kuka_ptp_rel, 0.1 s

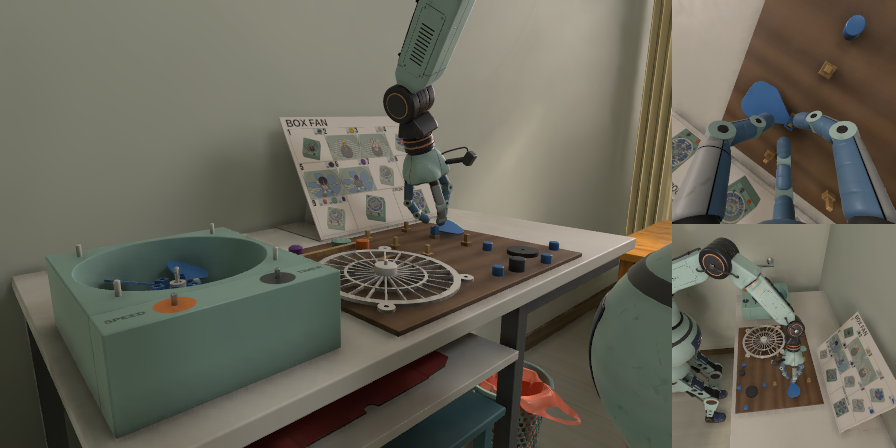R joints 20 51 82 -28 39 -86, 536 -287 57, -2 -34 -94, 2 94 -35, 27, tips 0 -21 147, 18 10 147, -19 11 147. Torso joints 305. Base. Camera -65 481 255, 75 -62 -22, -64 -77 -2

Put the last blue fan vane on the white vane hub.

PTP_REL {A1 -0.01, A2 0.52, A3 -0.21, A4 -0.20, A5 -0.28, A6 0.26}
GRIP(27.0)
